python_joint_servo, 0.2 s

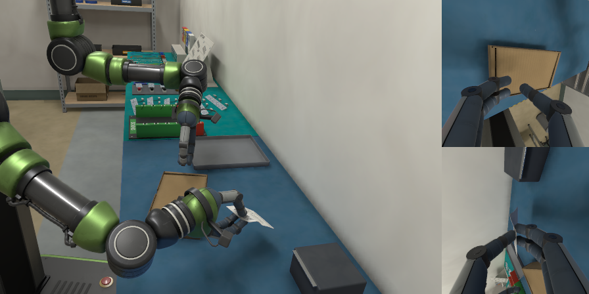R joints 17 1 67 114 -69 60, 580 -161 124, 64 62 -46, -33 -33 -89, 0, tips 0 -6 145, 12 7 146, -12 5 146. L joints -1 -5 95 64 -89 92, 434 59 118, 0 -41 -91, 2 -91 41, 14, tips 0 16 145, 12 -15 147, -12 -15 147. Torso joints 674. Base. Camera 551 -701 543, -3 89 -45, 100 7 7
right.servo_j([0.294, 0.018, 1.172, 1.982, -1.207, 1.049])
right.gripper.move(0.000)
right.move_thumb(0.000, -0.006, 0.145)
right.move_index(0.012, 0.007, 0.146)
right.move_middle(-0.012, 0.005, 0.146)
left.servo_j([-0.015, -0.079, 1.664, 1.122, -1.549, 1.604])
left.gripper.move(0.014)
left.move_thumb(0.000, 0.016, 0.145)
left.move_index(0.012, -0.015, 0.147)
left.move_middle(-0.012, -0.015, 0.147)
torso.move(0.674)
base.move(0.000, 0.000, 0.000)

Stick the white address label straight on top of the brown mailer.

right.servo_j([0.295, 0.022, 1.178, 1.882, -1.386, 1.132])
right.move_thumb(0.000, 0.004, 0.140)
right.move_index(0.012, -0.002, 0.142)
right.move_middle(-0.012, -0.004, 0.142)
